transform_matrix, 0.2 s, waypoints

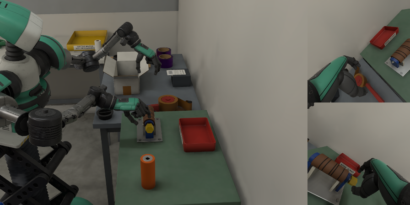R 527 53 119, 48 11 -87, 85 19 49, 29, tips 15 16 124, 15 78 125, 6 44 74, -10 40 66, -21 39 60. L 490 353 201, 0 0 -100, -100 0 0, 66, tips 15 -6 124, 24 -87 125, 6 -87 125, -10 -40 66, -22 -39 59. Camera 790 -1064 819, -17 86 -48, 98 18 -1
right matrix: -0.223 0.850 0.478 0.527 0.975 0.194 0.110 0.053 0.001 0.490 -0.872 0.119; gripper: 0.029; thumb: 0.015 0.016 0.124; index: 0.015 0.078 0.125; middle: 0.006 0.044 0.074; ring: -0.010 0.040 0.066; little: -0.021 0.039 0.060
left matrix: 0.000 -1.000 0.000 0.490 -1.000 0.000 0.000 0.353 0.000 0.000 -1.000 0.201; gripper: 0.066; thumb: 0.015 -0.006 0.124; index: 0.024 -0.087 0.125; middle: 0.006 -0.087 0.125; ring: -0.010 -0.040 0.066; little: -0.022 -0.039 0.059

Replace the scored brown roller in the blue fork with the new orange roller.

right matrix: -0.223 0.840 0.495 0.536 0.975 0.193 0.111 0.053 -0.002 0.508 -0.862 0.103; ring: -0.010 0.041 0.066
left matrix: 0.001 -1.000 0.000 0.490 -1.000 -0.001 0.000 0.353 0.000 0.000 -1.000 0.201; ring: -0.010 -0.041 0.066; little: -0.021 -0.039 0.059
